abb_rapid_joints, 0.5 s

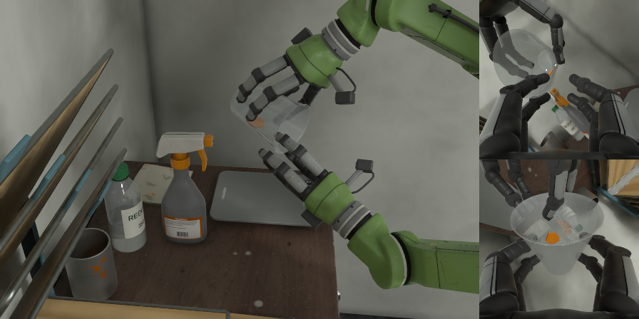R joints -18 -41 60 99 14 -90 -5, 510 -113 275, 70 1 -72, 48 74 48, 65, tips 18 -41 146, 18 40 147, -18 36 146, -18 -37 146. L joints -34 -8 4 68 -17 55 25, 483 -89 207, 75 -55 37, -13 -66 -74, 29, tips 18 23 146, 18 -23 147, -18 -22 147, -18 22 147. Torso joints 831. Camera 468 644 659, 9 -84 -54, -99 -10 0
T_ROB_R: MoveAbsJ [-18.0,-40.6,60.2,98.6,14.3,-89.9,-5.0], vmax, fine, tool0;
T_ROB_R: g_MoveTo 65.0;
T_ROB_R: Set_thumb [18.4,-41.0,146.4];
T_ROB_R: Set_index [18.4,39.9,146.6];
T_ROB_R: Set_middle [-18.4,36.1,146.2];
T_ROB_R: Set_ring [-18.4,-36.9,146.2];
T_ROB_L: MoveAbsJ [-34.5,-7.8,3.6,68.4,-17.1,55.2,25.2], vmax, fine, tool0;
T_ROB_L: g_MoveTo 29.3;
T_ROB_L: Set_thumb [18.1,22.5,146.1];
T_ROB_L: Set_index [18.4,-22.8,146.9];
T_ROB_L: Set_middle [-18.4,-22.2,146.8];
T_ROB_L: Set_ring [-18.4,22.3,146.8];
Set_torso [831.5];

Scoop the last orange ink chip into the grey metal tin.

T_ROB_R: MoveAbsJ [-18.1,-40.5,60.2,98.4,14.1,-89.9,-4.9], vmax, fine, tool0;
T_ROB_R: g_MoveTo 50.3;
T_ROB_R: Set_thumb [18.4,-35.2,145.8];
T_ROB_R: Set_index [18.4,30.9,145.7];
T_ROB_R: Set_middle [-18.4,27.1,144.9];
T_ROB_R: Set_ring [-18.4,-28.0,145.0];
T_ROB_L: MoveAbsJ [-34.5,-7.6,3.4,68.0,-17.4,56.0,24.9], vmax, fine, tool0;
T_ROB_L: g_MoveTo 29.6;
T_ROB_L: Set_thumb [18.0,22.6,146.1];
T_ROB_L: Set_index [18.4,-22.7,146.9];
T_ROB_L: Set_middle [-18.4,-22.2,146.9];
T_ROB_L: Set_ring [-18.4,22.2,146.8];
